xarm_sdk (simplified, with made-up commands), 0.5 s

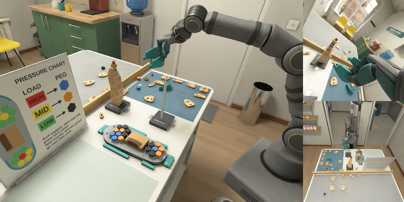R 576 195 305, 13 -1 -99, 99 -2 13, 0, tips 12 31 104, 17 42 105, 3 45 105. Base. Camera 49 687 596, 62 -54 -58, -62 -78 7
arm.set_servo_cartesian([576.4, 194.9, 305.4, 172.5, 0.4, 88.7])
arm.set_gripper_position(0)
arm.move_thumb(12.0, 30.7, 103.9)
arm.move_index(16.6, 41.8, 105.3)
arm.move_middle(3.0, 44.7, 105.0)
base.move(0.0, 0.0, 0.0)

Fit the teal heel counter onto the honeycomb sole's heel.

arm.set_servo_cartesian([579.7, 233.5, 338.7, 172.5, 0.4, 86.8])
arm.move_thumb(14.9, 45.2, 98.3)
arm.move_index(16.4, 34.2, 102.7)
arm.move_middle(3.3, 41.5, 103.6)
base.move(0.0, 0.1, 0.0)
